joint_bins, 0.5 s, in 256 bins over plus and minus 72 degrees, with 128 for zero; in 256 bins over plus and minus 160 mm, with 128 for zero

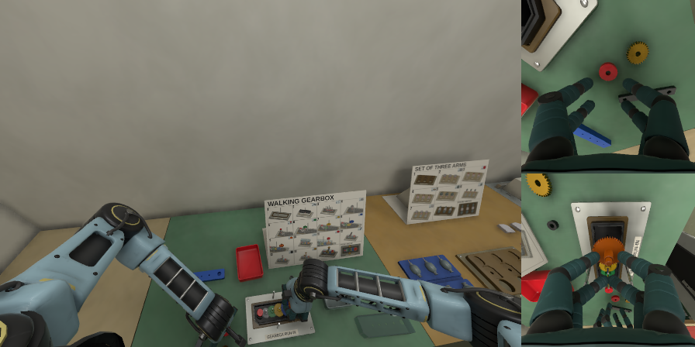R joints 52 34 -99 109 -126 65 63, 300 -50 86, -6 16 -99, -95 -32 1, 23, tips 18 -19 131, 19 20 132, -19 6 127, -19 -7 128. L joints 64 35 -133 121 -146 68 -91, 213 166 47, 5 13 -99, -93 36 0, 39, tips 18 27 131, 19 -28 131, -19 -28 131, -19 28 131. Torso joints 832. Base. Camera 136 17 780, 74 15 -66, 20 -98 0

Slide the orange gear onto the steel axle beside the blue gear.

127 127 128 126 127 127 127 17 128 128 128 128 128 128 128 128 128 128 128 128 128 128 128 128 128 128 128 88 128 128 128 128 128 128 128 128 128 128 128 128 128 128 128 128
